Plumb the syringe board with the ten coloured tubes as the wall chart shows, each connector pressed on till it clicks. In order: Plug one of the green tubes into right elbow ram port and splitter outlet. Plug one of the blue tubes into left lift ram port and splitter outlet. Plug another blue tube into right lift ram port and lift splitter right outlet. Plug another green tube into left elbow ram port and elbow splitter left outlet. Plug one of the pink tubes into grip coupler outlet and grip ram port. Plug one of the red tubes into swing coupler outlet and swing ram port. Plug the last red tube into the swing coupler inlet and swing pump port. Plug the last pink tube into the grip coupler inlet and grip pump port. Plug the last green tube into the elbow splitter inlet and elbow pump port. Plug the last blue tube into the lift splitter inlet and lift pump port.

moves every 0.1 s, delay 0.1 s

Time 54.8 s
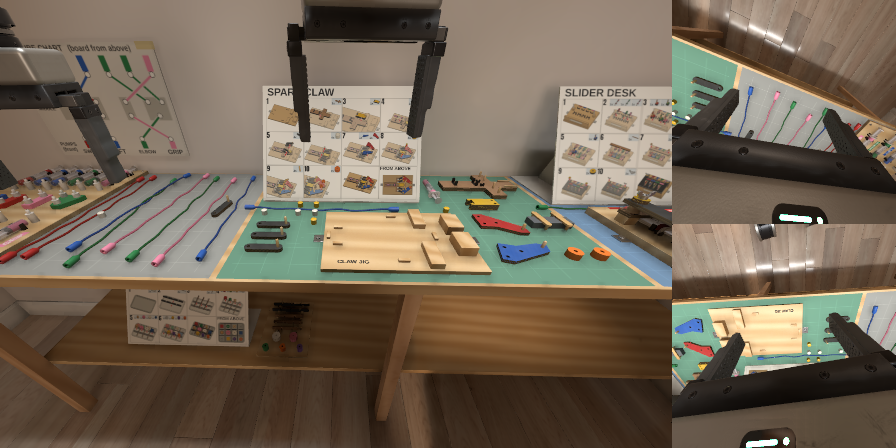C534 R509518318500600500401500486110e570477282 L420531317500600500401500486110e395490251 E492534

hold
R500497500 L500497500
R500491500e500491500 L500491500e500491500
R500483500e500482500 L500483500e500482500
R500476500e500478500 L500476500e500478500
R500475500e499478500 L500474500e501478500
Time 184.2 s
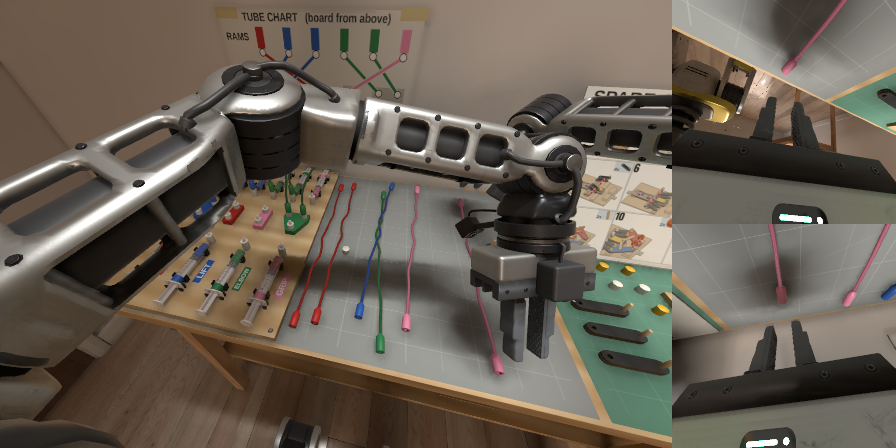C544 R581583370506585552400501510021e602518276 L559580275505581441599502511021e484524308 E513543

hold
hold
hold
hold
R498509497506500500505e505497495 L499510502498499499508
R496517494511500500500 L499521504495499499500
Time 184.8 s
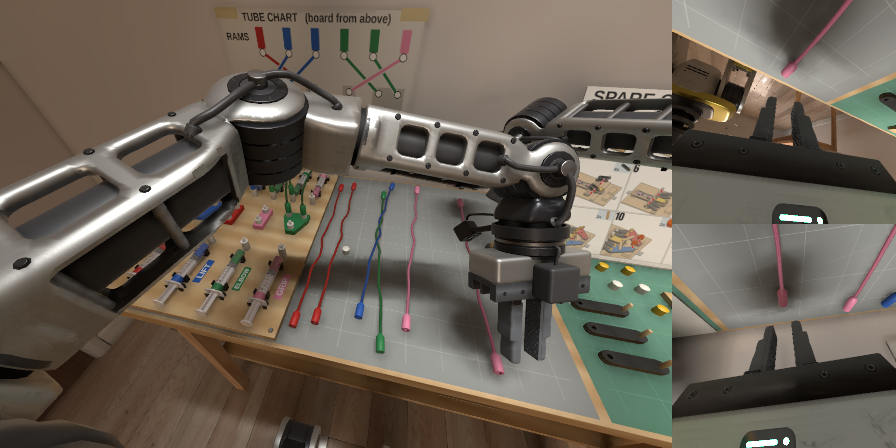C544 R580584370506583555400501510026e603517275 L559582275506580441599501511029e484526308 E513543

R495519494510500500500 L500524504495499499500
R496516496507500500500 L500521503497499499500
R498513498 L499516502
R500511499 L500512501
R500508500 L500509500
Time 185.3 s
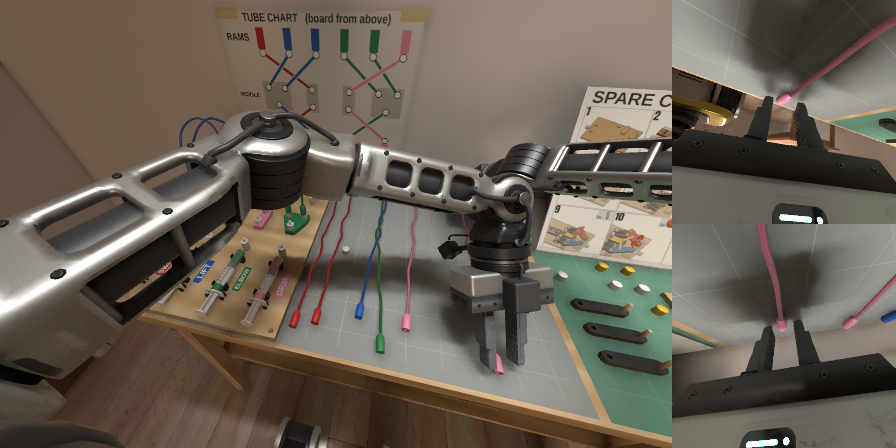C544 R579592368507577564400500510026e605520274 L558592277508577437599500513029e484534309 E513543

R500506500 L500506500
R500503500 L500503500
hold
hold
R500502500500500500474 L500502500500500500471
hold
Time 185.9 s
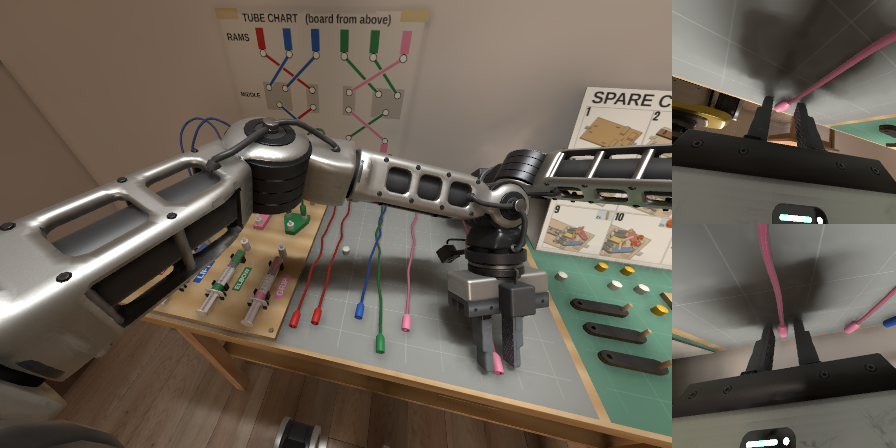C544 R579593368507576564400500510021e605521274 L559594277508577437599500513026e484535309 E513543

hold
hold
hold
hold
R499491499499503504500 L498490502502501498500
R498479498499505508500 L496478504504502495500
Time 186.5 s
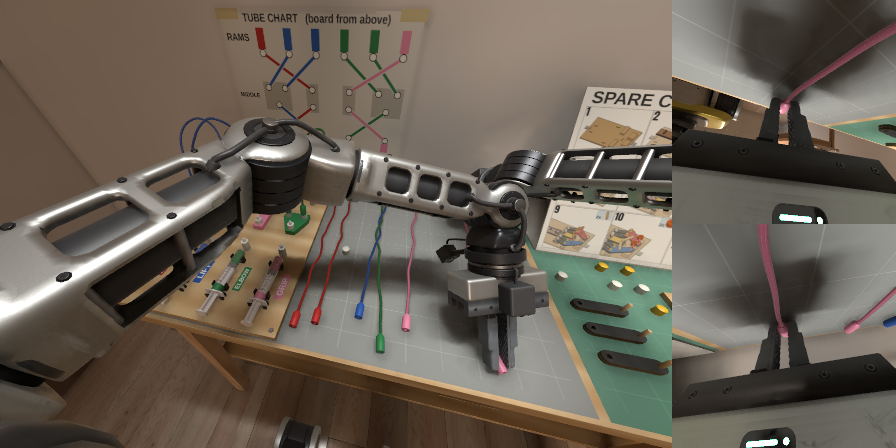C544 R579592367506577564401498512012e605520274 L558592277509577437599499512012e483533309 E513543

R497468497499506511500 L495468506506503492500
R497466496499507513500 L495466507507504491500
R496466497499508514500 L493467510508504491500
R494468497498510515500 L489469512509505490500
R488470498497511517500 L480469516510506489500
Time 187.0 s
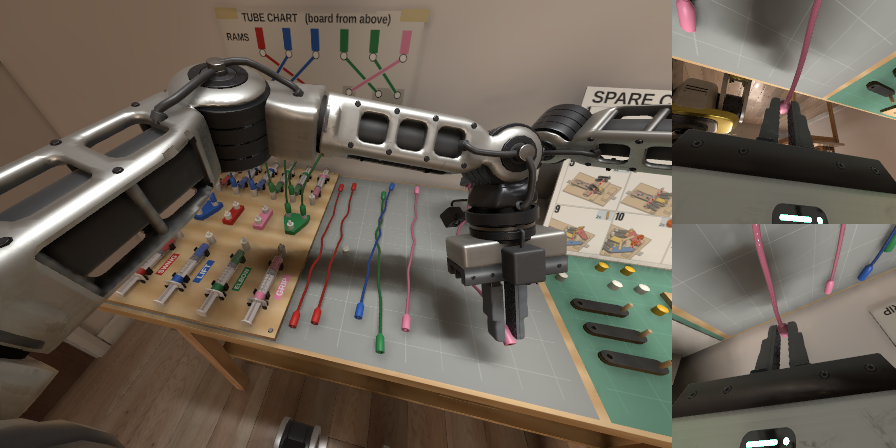C544 R577575366496578562407475526012e609515268 L554575282518583448598481504012e472521313 E513543

R482471500496512519500e497490499 L469471521513507488500
R477472500494514521500 L458473527515507487500
R472474500494515523500 L451474530516508487500
R469479500494515524500 L448479532516509487500
R468484500494515523500 L449485533516509487500
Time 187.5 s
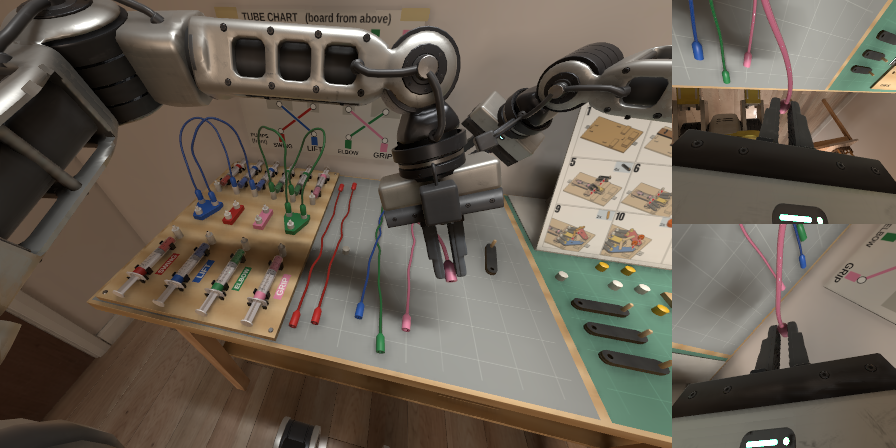C544 R563560366480579558434445552012e607511269 L532560296534589469589459482012e441511314 E513543

R466490500492514522500 L451490533517508490500
R465493500490514520500 L454493533518508492500e446502483
R463495499489513520500 L455495535519508493500
R461496499488513520500 L454497536519508494500
R459497499488514520500 L454497536519508494500
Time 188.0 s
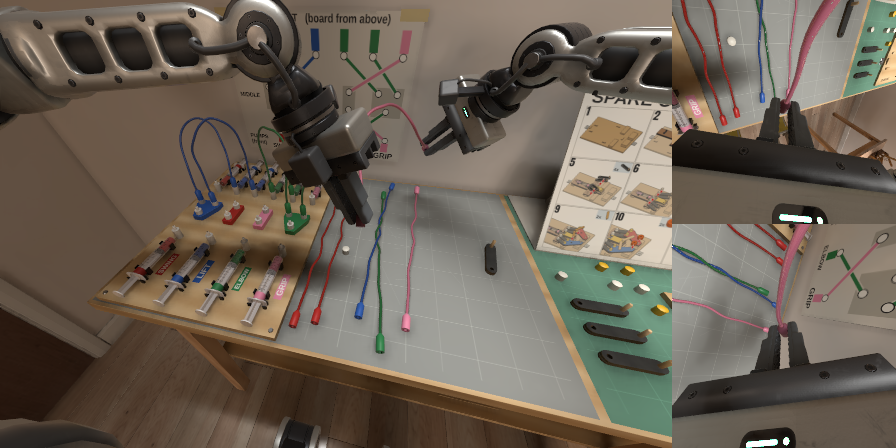C544 R544556365463578550475440576012e600511275 L506556315546588493577456454012e410515305 E513543

R456497499488514519500 L454498536519508493500
R454498499488514520500e481499512 L455499537519508493500
R452499500488514520500 L456499537520508493500
R450499500486514521500 L457500538521507494500
R444501500483515522500 L458501539523507496500
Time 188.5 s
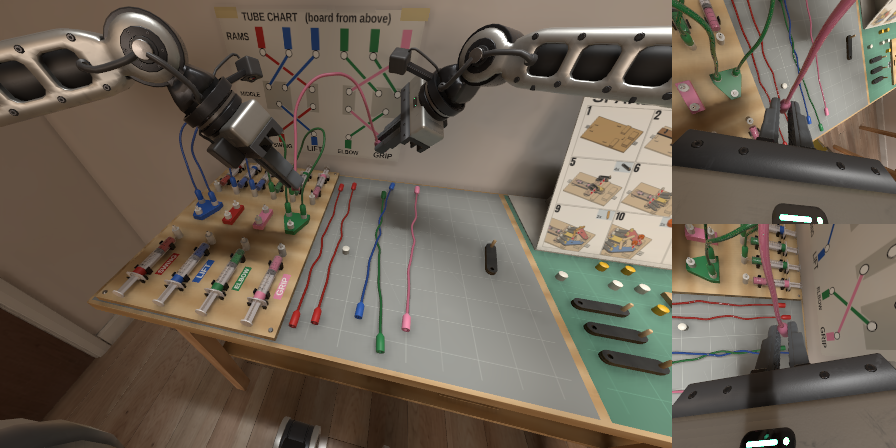C544 R515555365445572543522463590012e589512282 L479556338559578520562472427012e389525288 E513543

R437503502480516522500 L458503542526508497500
R434505502479515522500 L459505541527507498500
R448509501483511517500 L469509531522505498500
R468515501490507511500 L482516519514503499500
R486530501496504505500 L493531509506502500500
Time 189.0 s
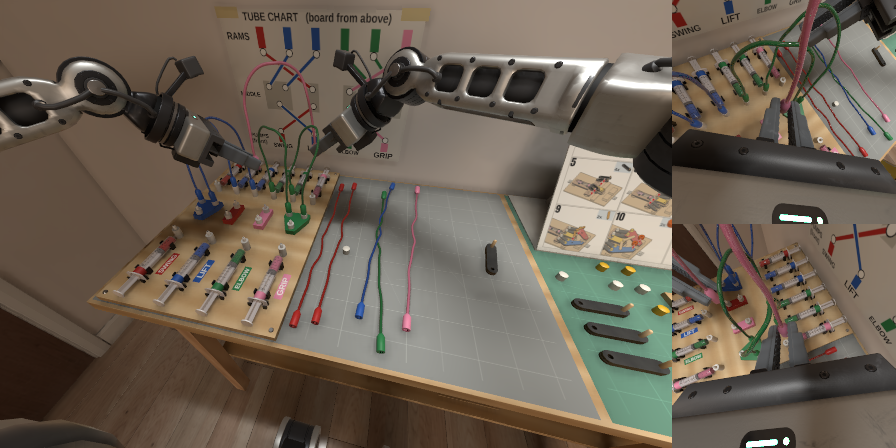C544 R489559366433565535546499589012e572520290 L464560353565565540554498416012e382531276 E513543

R496544500 L498543503e498505498
R500538500500500500500 L499538500e499503500
R501523500 L500523499e499501501
R501510500 L500510499
hold
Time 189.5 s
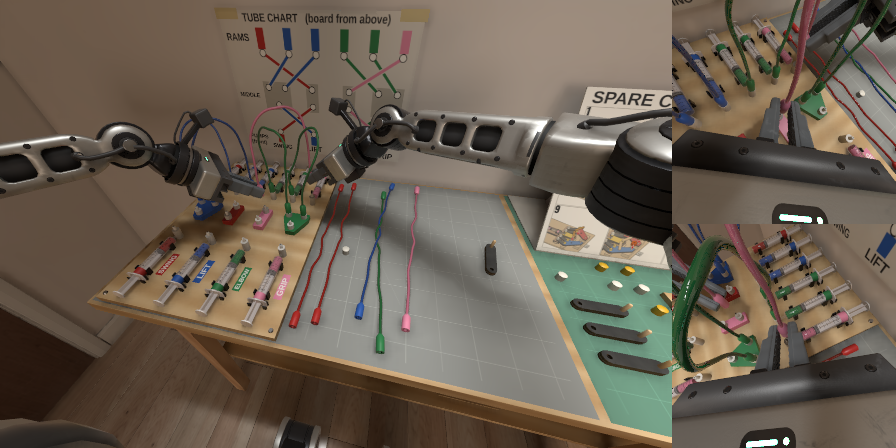C544 R488575366432564536547501588012e571528291 L463576354565564540553499415012e382532276 E513543

hold
hold
R500509498 L501508500
R499517497 L501515500501500500500
R500516498 L501514500
R500509500 L500508500
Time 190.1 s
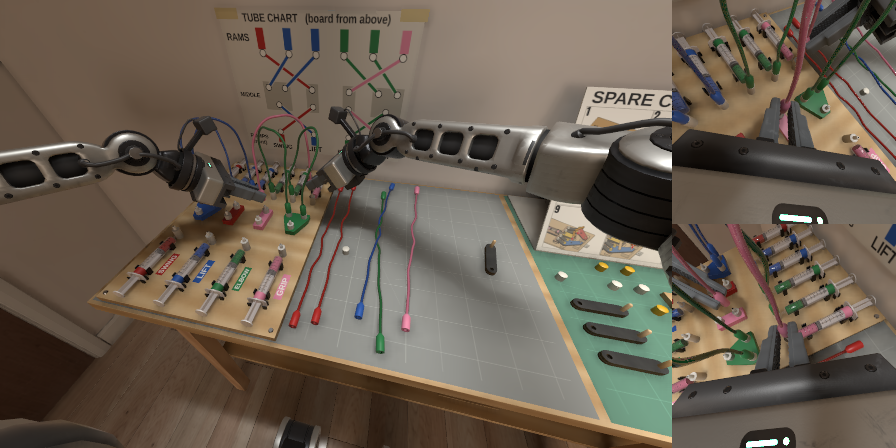C544 R488580365432565535547501588012e571531291 L463580354565564541553500415012e382533277 E513543

R500507500 L500507500
R500508500 L500508500
R500511499 L500510500
R500515499 L500514500
R500519499 L500518500
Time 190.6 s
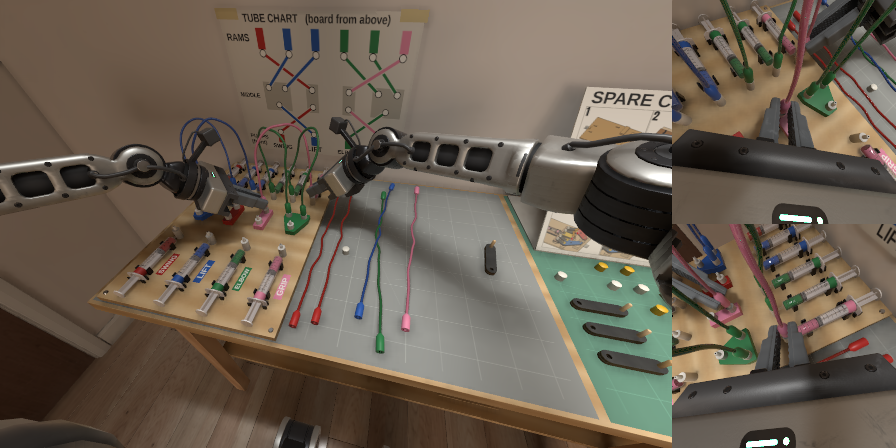C543 R488583366432563537547500588012e571534292 L463583355565563542553501415012e382534278 E513543

R499522499 L500521500
R500519499 L500518500
hold
hold
hold
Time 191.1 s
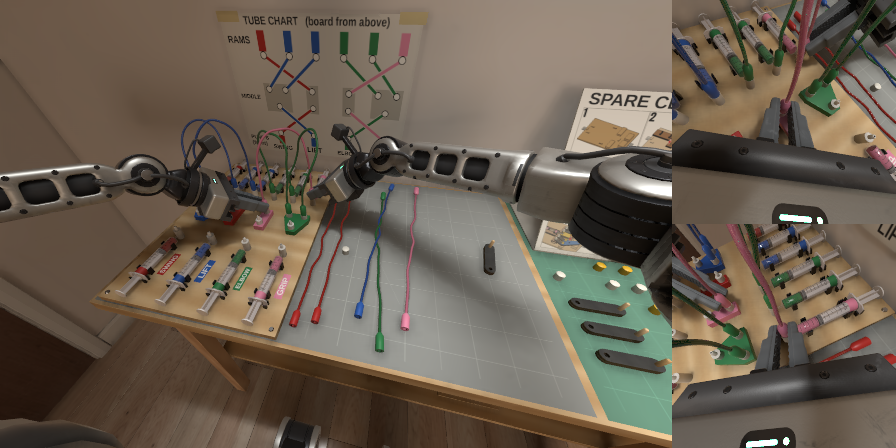C543 R488584366431562538547499588012e571536292 L463585355566561543554502416012e382535278 E513543

R500510499 L500509500
R500502499496500497510 L500503500496500503510
R500501499 L501501500497500502509
hold
R500498500500500499500 L500498500
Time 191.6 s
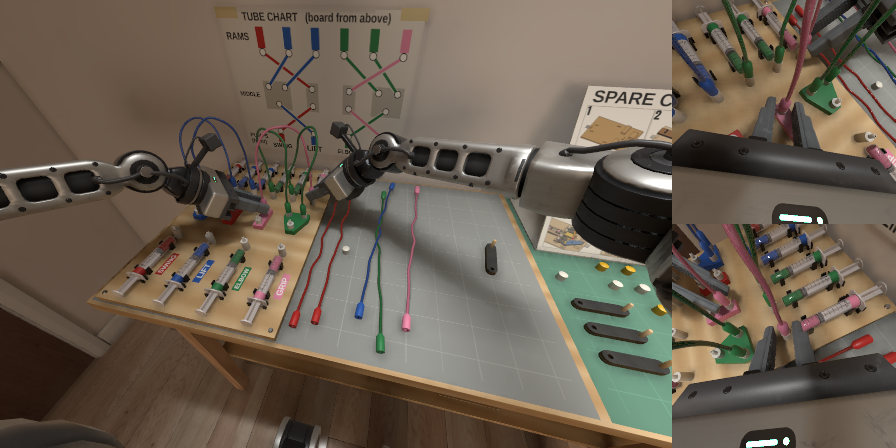C544 R488584365432564536547501588022e571534291 L464584354565564541553500415021e382534277 E513543

R501498500 L498498499
R507492496 L492492496
R513483493 L487483492
R515469493e519476494 L486469491
R513456494e515470494 L488457493
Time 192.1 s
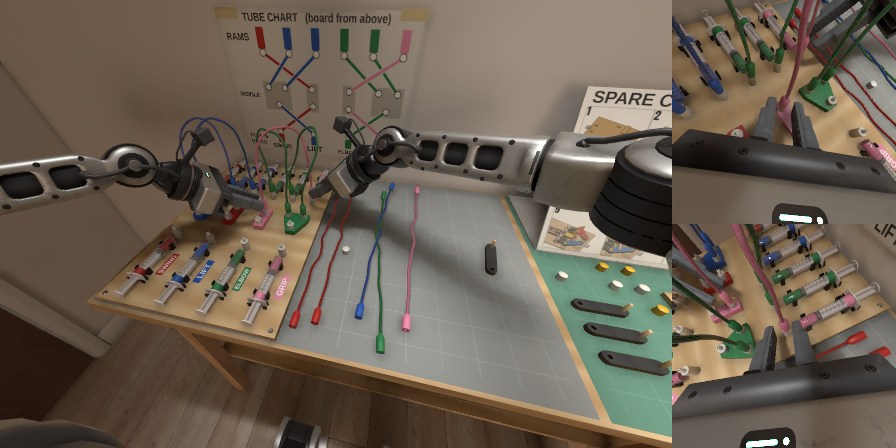C544 R492579363433565536547501588022e577527290 L460579352565564541554500416021e380533272 E513543

R508446497e508468494 L493446497
R502442499e501471495 L498441500
R500440501e496471495 L500439501
R499441501e493473495 L500441501
R499448501e492477495 L501448501
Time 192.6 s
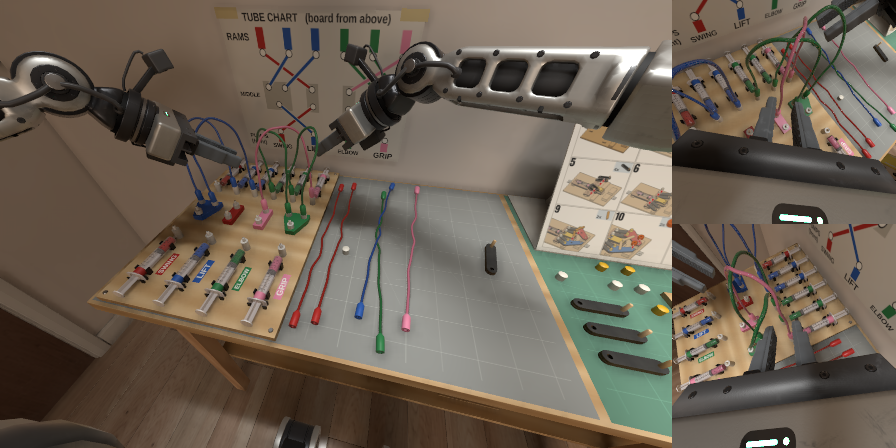C544 R495548362433565536547501588022e578511287 L457548351565564541553500416021e380529272 E513543

R499458501 L501459502
R499476501 L500477501
L500493500
hold
hold
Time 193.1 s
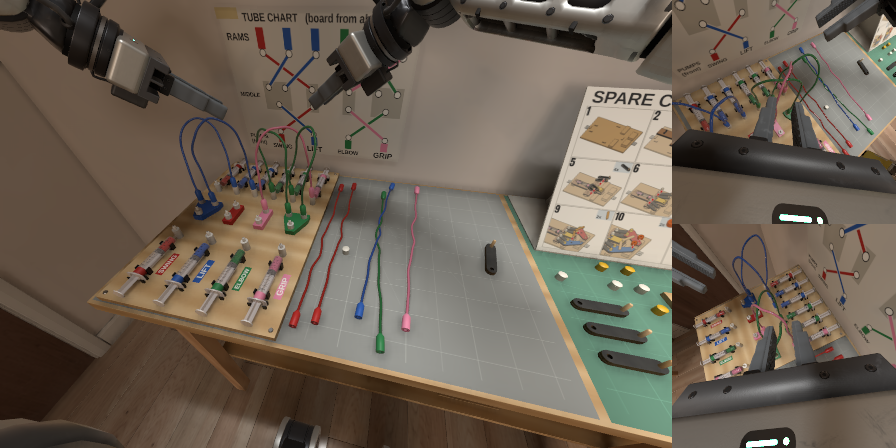C544 R494534362433565535547501588022e575506286 L457534351565564541553500415021e381527275 E513543

hold
L500500500
B500500505
B500500518
L499500500 B500500536
L498500500 B500500551
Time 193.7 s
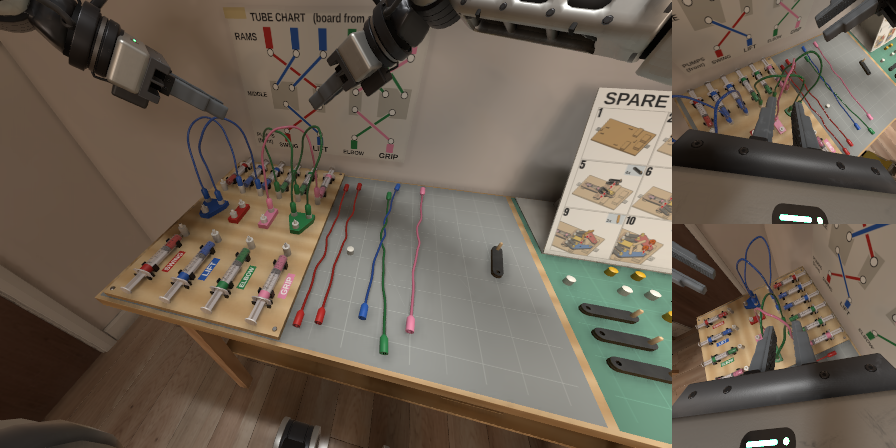C544 R494534362432565535547501588022e575506286 L457534351565564541553500415021e381527275 E513543

R498500500500499500500 B500500559
L499500500 B500500560
B500500553
B500500540
B500500522
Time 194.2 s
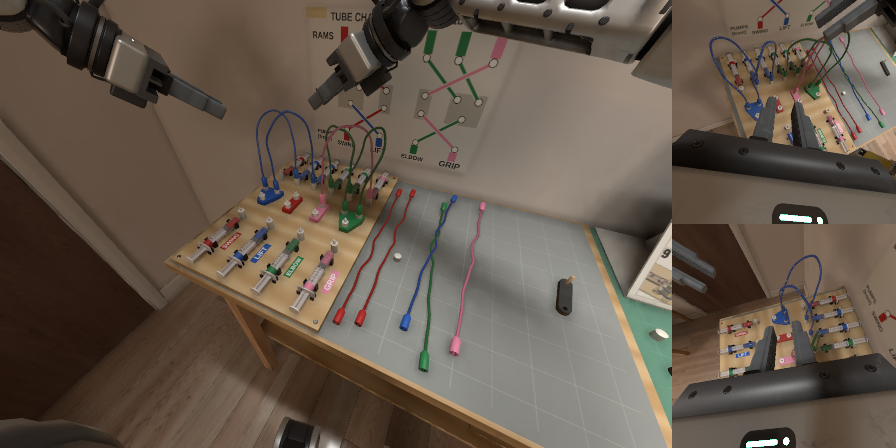C544 R494534362432565535546501589022e575506286 L457534351565564541553500415021e381527275 E513543

R502500500 L502500500
hold
hold
hold
R500500500
hold
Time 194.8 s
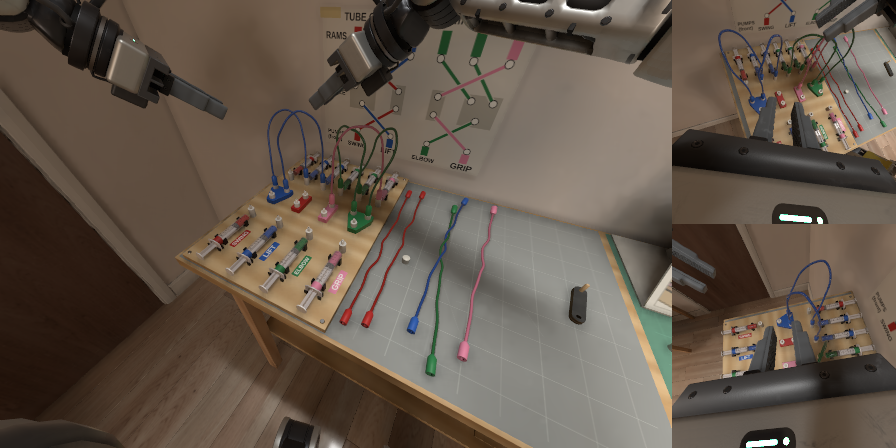C544 R494534362432565535546501589022e575506286 L457534351565564541553500415021e381527275 E513543

hold
R516501502504495491500 L511501488493498505500
R534501505509489482500 L523501475486497510500
R548500507513485477500 L531501466482496513500
R553501508514482473500 L534502462480494515500
R556502508515481470500 L537501459478494517500
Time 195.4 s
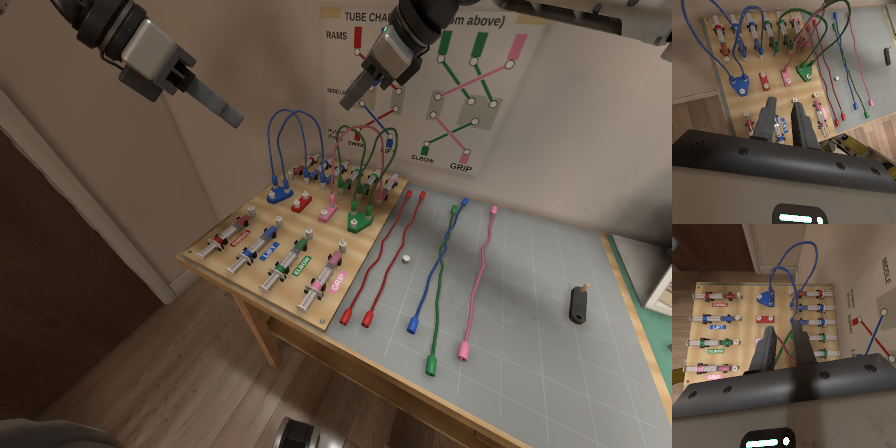C544 R513534365448578535522473594022e577504284 L469534338549583526560490420021e389520286 E513543

R558502509516481469500 L538501457476494517500e540468536
R557502509516481469500 L539502457476494517500
R552502509515481470500 L539503458477494517500
R544503510513483473500 L536504462480494515500
R537507510510485475500 L534507466482495514500
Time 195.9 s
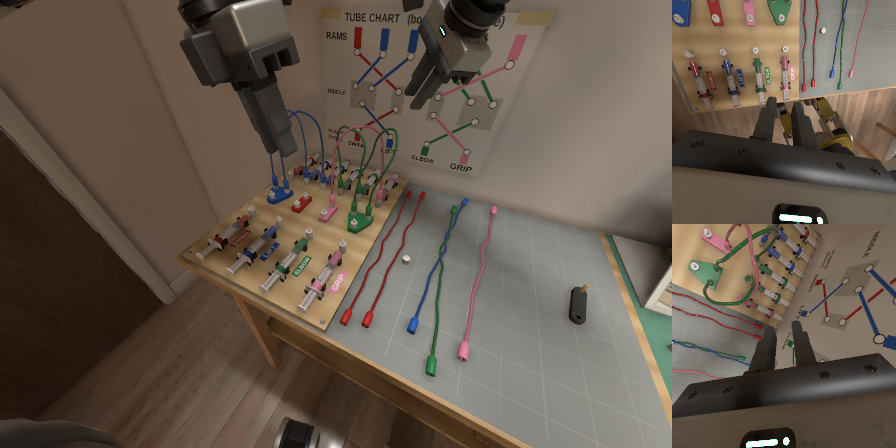C544 R542536370481587546468450581022e583500280 L490536315519598491573480435021e413506303 E513543

R529518509506486477500 L533518468485496513500
R526532510502487480500e500507503 L534532469488496513500e543497515
R524547510500488481500 L533546471490496512500
R521554509500489482500 L532555473491496511500
R516558507500490483500 L527558477491497511500
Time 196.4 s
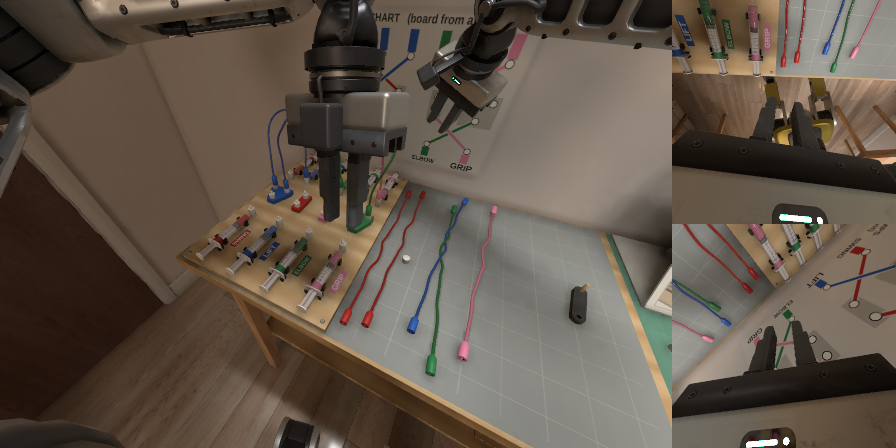C544 R556555375503587549433466566022e584505282 L508555298496595470582486445021e437507312 E513543

R513556506500490483500 L520555481491497511500
R507548505500489482500 L512547488491496511500
R504539504499489482500 L506539493492496512500
R502531502498490483500 L502531496493497512500
R501524501497492485500 L501524498494498510500
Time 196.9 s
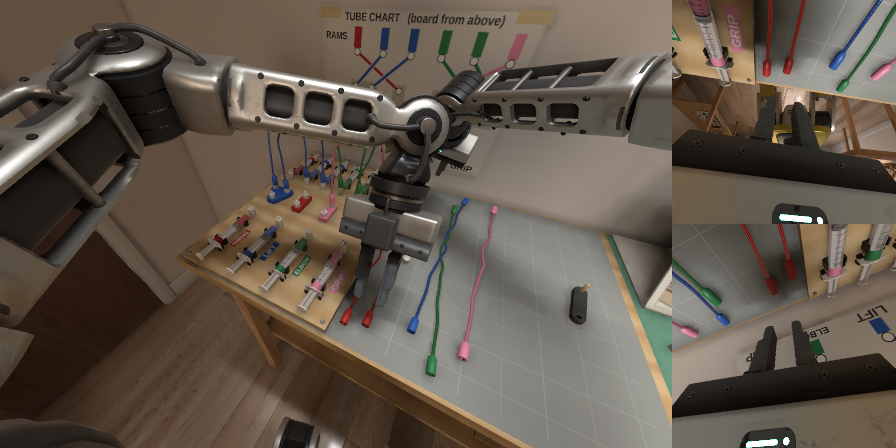C544 R560579378522584550414492551022e579515287 L514579292478586454588497452021e455520316 E513543

R499513501498495491500 L500514499496499506500
R500504500
hold
R500500500
hold
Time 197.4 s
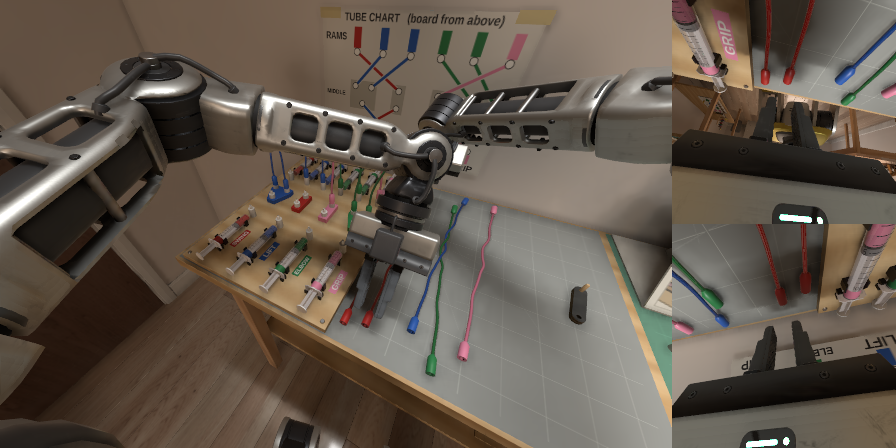C544 R560583378526583549412500547022e577516289 L514583291474583451588500453021e458523316 E513543

R499502500501500500503 L500501500499500500503
R498509498504501498500 L501509501496500502500
R496516496507501496500e501505501 L501518502493500504500
R494519496506500497500e501509502 L501519503494500504500
R496517497504500498500e502512502 L501516502496500502500
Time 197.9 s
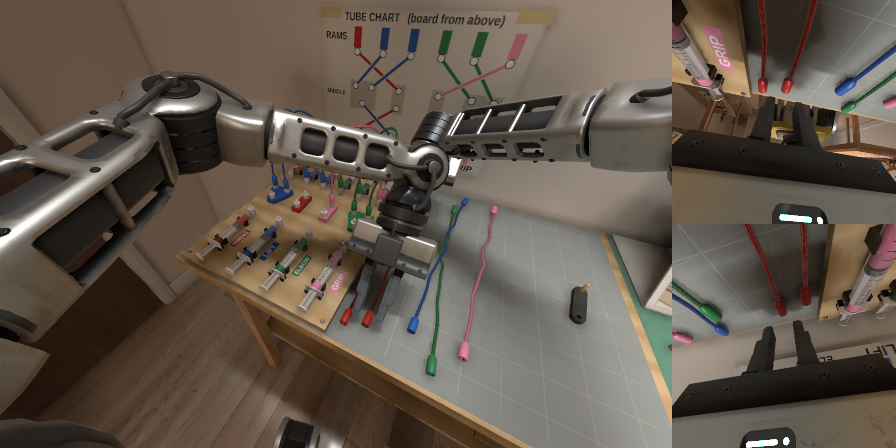C544 R559588377530578555412500548025e577518289 L514588292470578445588500453024e461528316 E513543

R499513499e502513502 L501513500
R500510500e503510500 L500510500
R500507500 L500507500
R500506500 L500505500
L500503501
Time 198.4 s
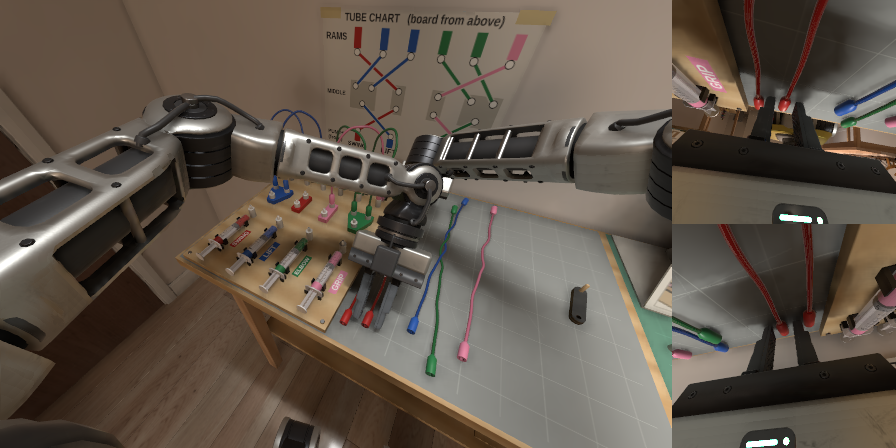C544 R558593376531577557412500548025e577523289 L515594292470577443588500453024e462532316 E513543

R500503500500500500500 L500502501
hold
R500503500500500500475 L500502501500500500476
hold
hold
hold
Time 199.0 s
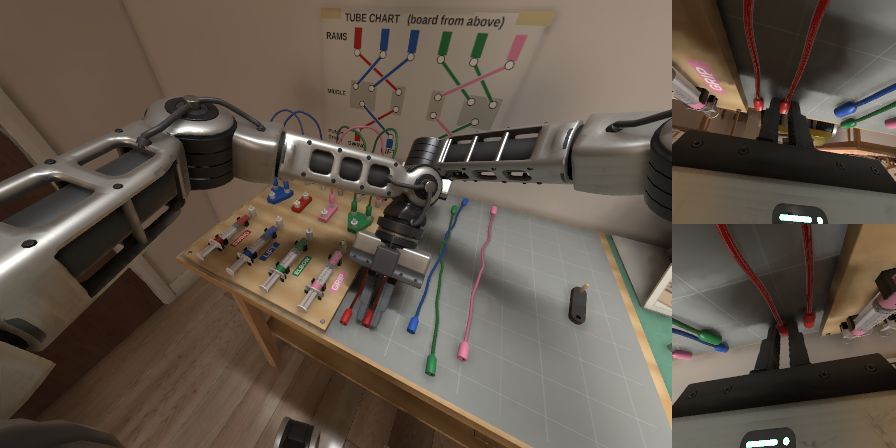C544 R558593376531576557412500548012e577523290 L515594293470576443588500453012e462532317 E513543

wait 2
R500492499501503504500 L498491503501500497500
R500480497503506508500 L497479506502501493500
R499469495505509510500 L496469508503502491500
R499465495505510512500 L495466509504502490500
R499465495505510513500 L494465512504502489500
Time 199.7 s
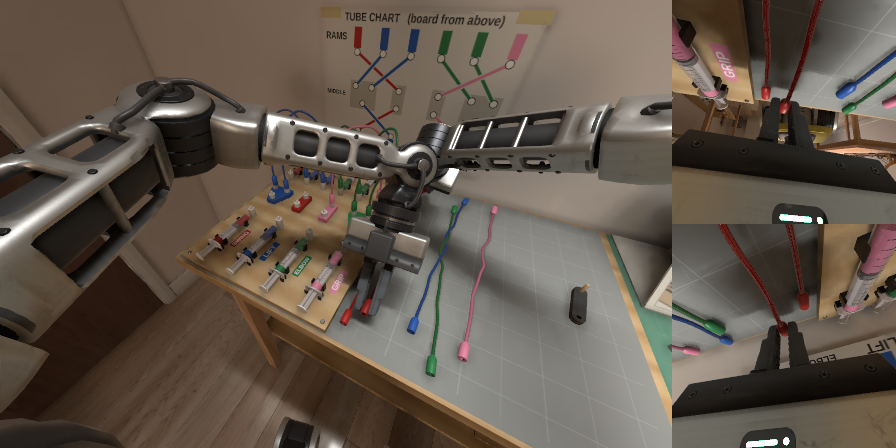C544 R558584375528576558418487556012e583517287 L513584295477581447587492451012e454524317 E513543

R499466493505511513500 L491465515504503489500
R498466492505512514500 L485466520505504489500e471480496
R497465491505513516500 L478466527506504488500e465481494
R495465490505514517500 L472465534506504487500
R494465490505514518500 L468465539506504487500
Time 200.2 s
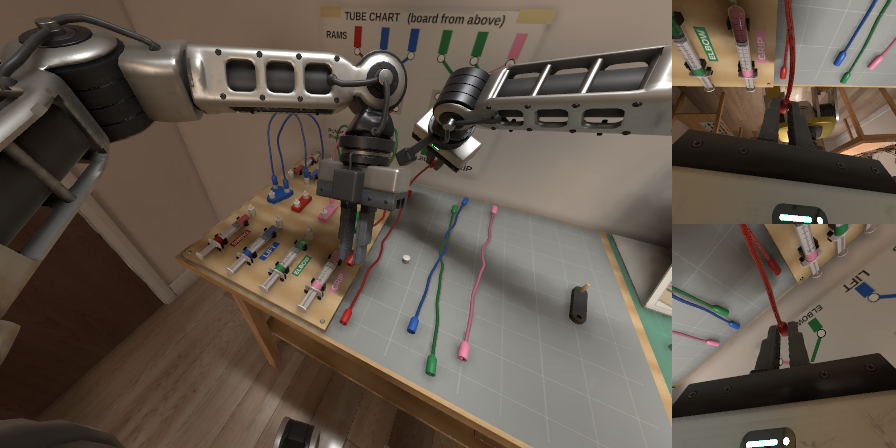C544 R557565371520577561440461570012e590508281 L505565307493590456580479444012e436515315 E513543

R493467489506515518500 L465467543507505487500
R493469488506516519500 L466469545508505486500
R491473487505516520500 L469473546509505485500
R488476487505516521500 L473476547510505485500
R481478487504517523500e503491493 L476478550511505486500
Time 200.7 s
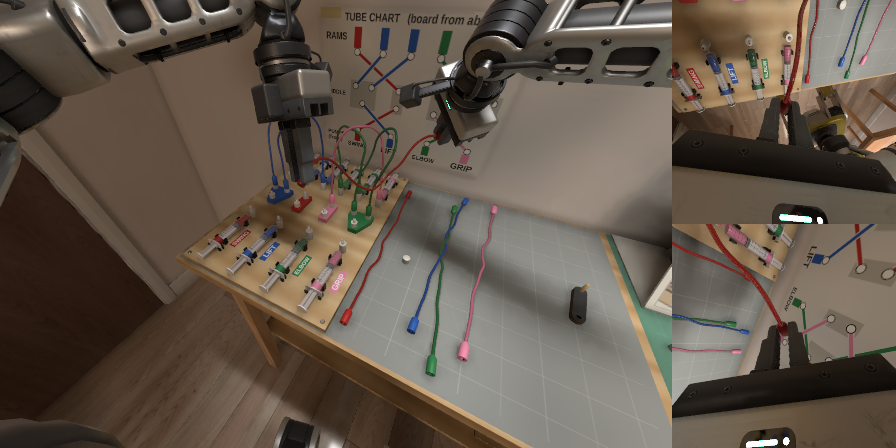C544 R553548364510576564481438576012e596503275 L487548331516594469567467434012e419514309 E513543

R471480486502518525500 L479480555513505486500
R460480486502519526500 L482481559515506485500
R452482487502519527500 L484482561516506485500
R446485491502519527500 L486485560516506485500
R445488495501520528500 L489488557516506484500
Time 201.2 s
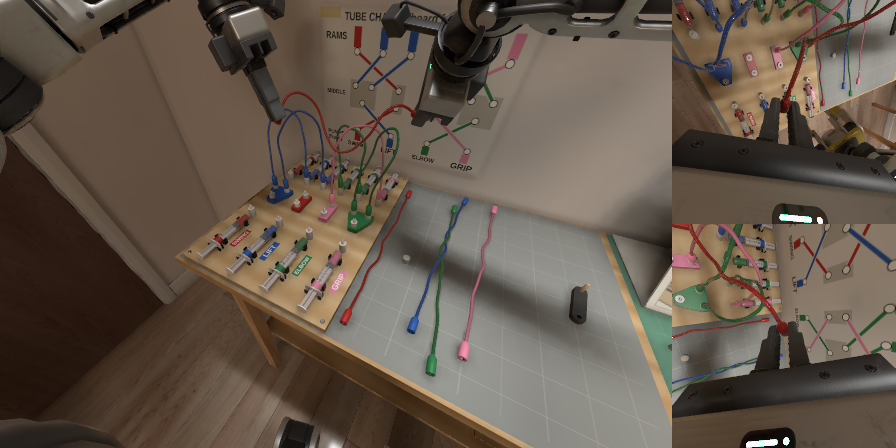C544 R532537357497574567538439569012e590499276 L477537361540591489550469419012e421513310 E513543

R446493502501520528500 L492493550517506485500
R446497509501520529500e466502516 L495498543518505485500
R440500518499521531500 L497501537520505485500
R434503524497521533500 L498504532522505486500
R440506523497518529500 L499506525520504488500
